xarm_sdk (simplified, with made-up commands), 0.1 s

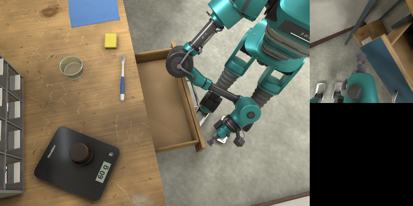R 401 -38 21, 74 -24 -64, 26 -77 59, 40. Camera 676 -145 846, -33 -17 -93, -54 84 4
arm.set_servo_cartesian([401.2, -38.2, 20.7, 137.3, -30.1, 43.8])
arm.set_gripper_position(850)

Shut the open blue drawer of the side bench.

arm.set_servo_cartesian([391.8, -65.0, 6.7, 132.6, -30.0, 48.6])
